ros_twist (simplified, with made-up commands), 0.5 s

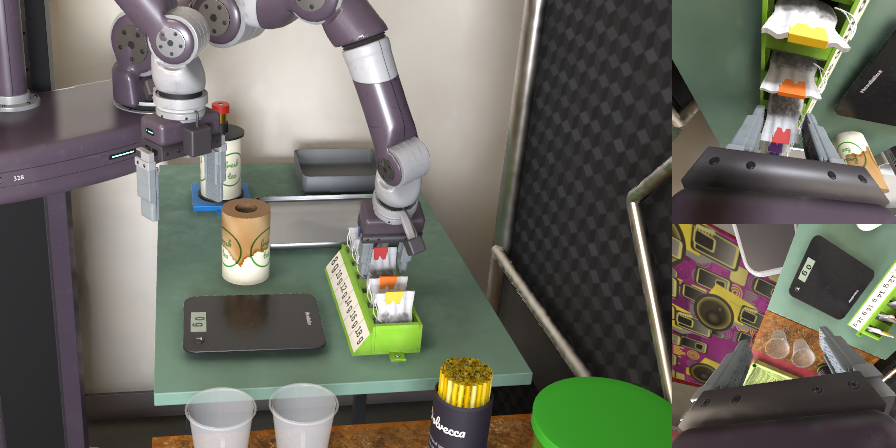R 345 48 281, 0 0 -100, 0 100 0, 94. L 401 400 94, -29 20 -94, -57 -82 0, 53. Base. Camera 1303 -617 793, -64 64 -42, 69 72 5

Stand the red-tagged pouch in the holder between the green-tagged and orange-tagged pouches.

right_twist: {linear: {x: 0.000, y: 0.000, z: 0.000}, angular: {x: 0.00, y: 0.00, z: 0.00}}
right_gripper: {position: 0.094}
left_twist: {linear: {x: 0.020, y: -0.015, z: -0.030}, angular: {x: -0.06, y: -0.09, z: 0.00}}
left_gripper: {position: 0.074}
cmd_vel: {linear: {x: 0.000, y: 0.000}, angular: {z: 0.000}}
